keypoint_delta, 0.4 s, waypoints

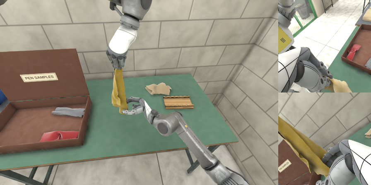R -73 493 413, -97 21 8, 9 0 100, 41, tips 14 22 134, 25 79 135, 7 79 136, -11 43 71. L -89 261 436, -12 95 28, 41 -21 89, 0, tips 18 -45 134, 28 -53 135, 4 -47 133, -11 -47 60. Base. Camera 1509, 0 69 73, 100 0 0

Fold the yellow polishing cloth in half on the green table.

R499500504502500514499500485t501506500i500492500m500490500r500500500 L500500500t502480492i495511496m501505497r500500500
